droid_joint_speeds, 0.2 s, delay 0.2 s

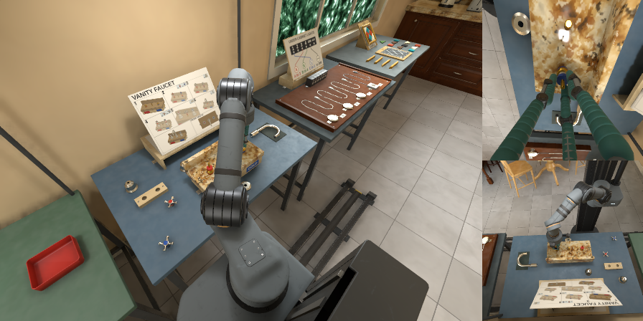R joints 13 36 49 70 -21 72 -27, 515 -387 139, 0 -1 -100, 67 74 -1, 25. Torso joints 774. Base. Camera -3 115 806, 49 -46 -74, -69 -73 0

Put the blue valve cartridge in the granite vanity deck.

[-0.02, 0.03, 0.04, 0.02, 0.02, -0.07, 0.02, 0.88, 0.000, 0.000, 0.000, 0.00]
